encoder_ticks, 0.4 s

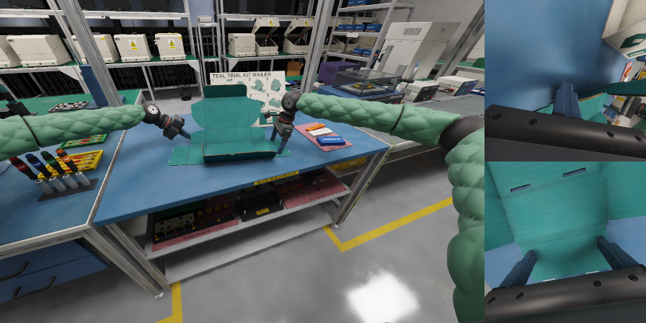R joints 91 53 -92 100 98 -80 -43, 800 -268 16, 0 20 -98, 100 -1 0, 104. L joints 94 44 -103 87 130 -46 29, 912 138 25, 14 -71 -69, 1 -70 71, 0. Torso joints 465. Base. Head -8 38. Camera 147 -12 456, 77 -11 -62, -14 -99 0
3084,2651,999,3190,3164,1143,1557,104,3121,2545,880,3035,3522,1520,2374,0,465,0,0,2048,1957,2480

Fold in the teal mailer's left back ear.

3077,2650,996,3188,3161,1151,1549,104,3167,2581,836,3158,3457,1587,2471,1,465,0,0,2047,1958,2480
